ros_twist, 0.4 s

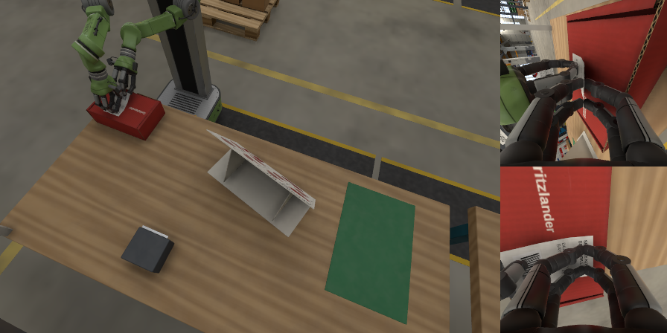R 648 111 898, 22 0 -98, 97 -5 22, 0, tips 19 -4 144, 18 5 146, -18 5 145, -18 -4 144. L 568 113 914, 85 14 -50, -51 1 -86, 0, tips 18 6 146, 18 -6 146, -18 -6 146, -18 6 146. Base. Camera 1092 861 1716, -44 -12 -89, -35 94 4

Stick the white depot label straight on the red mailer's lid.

right_twist: {linear: {x: 0.000, y: 0.000, z: 0.000}, angular: {x: 0.00, y: 0.00, z: 0.00}}
right_gripper: {position: 0.000}
right_thumb: {thumb_x: 0.000, thumb_y: 0.000, thumb_z: 0.000}
right_index: {index_x: 0.000, index_y: 0.000, index_z: 0.000}
right_middle: {middle_x: 0.000, middle_y: 0.000, middle_z: 0.000}
right_ring: {ring_x: 0.000, ring_y: 0.000, ring_z: 0.000}
left_twist: {linear: {x: 0.000, y: 0.000, z: 0.000}, angular: {x: 0.00, y: 0.00, z: 0.00}}
left_gripper: {position: 0.001}
left_thumb: {thumb_x: 0.000, thumb_y: 0.017, thumb_z: 0.005}
left_index: {index_x: 0.000, index_y: -0.022, index_z: 0.008}
left_middle: {middle_x: 0.000, middle_y: -0.024, middle_z: 0.008}
left_ring: {ring_x: 0.000, ring_y: 0.022, ring_z: 0.008}
cmd_vel: {linear: {x: 0.000, y: 0.000}, angular: {z: 0.000}}
